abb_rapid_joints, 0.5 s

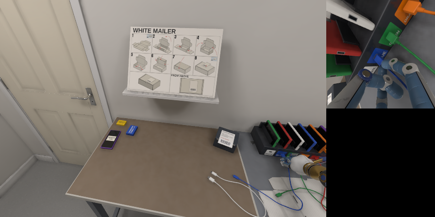R joints 93 95 88 88 91 -34 -7, 598 -401 48, 81 -1 -59, -59 1 -81, 15, tips 0 27 99, 7 7 145, -6 8 144. Torso joints 531. Base. Camera 25 165 721, 79 14 -59, 17 -99 0
MoveAbsJ [93.4,95.4,88.3,88.5,90.8,-34.4,-7.5], vmax, fine, tool0;
g_MoveTo 15.1;
Set_thumb [0.0,27.5,99.2];
Set_index [7.1,6.6,144.6];
Set_middle [-5.6,7.6,144.1];
Set_torso [531.3];
Set_base [0.0,0.0,0.0];

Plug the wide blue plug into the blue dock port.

MoveAbsJ [92.8,95.8,88.4,87.9,90.7,-33.6,-7.8], vmax, fine, tool0;
g_MoveTo 0.0;
Set_thumb [0.0,28.5,101.2];
Set_index [-3.8,2.5,138.6];
Set_middle [2.3,2.7,139.1];
Set_base [0.0,-0.2,0.0];
